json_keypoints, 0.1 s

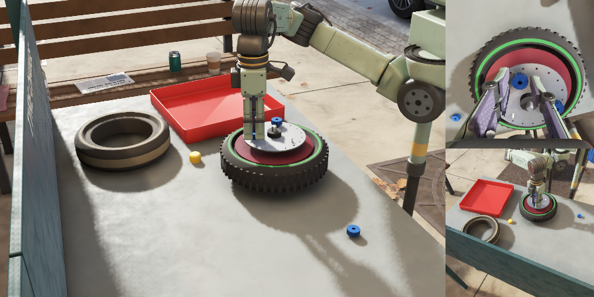R 666 -7 1012, 0 0 -100, -35 -94 0, 31. Camera 1036 962 1547, -25 -83 -49, -95 31 -4
{"arm": {"points": [666.1, -7.5, 1131.6, 674.6, 16.6, 1011.6, 656.6, -31.2, 1011.6]}}

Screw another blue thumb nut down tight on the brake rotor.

{"arm": {"points": [666.3, -7.3, 1131.1, 662.2, 18.0, 1011.1, 669.3, -32.6, 1011.1]}}
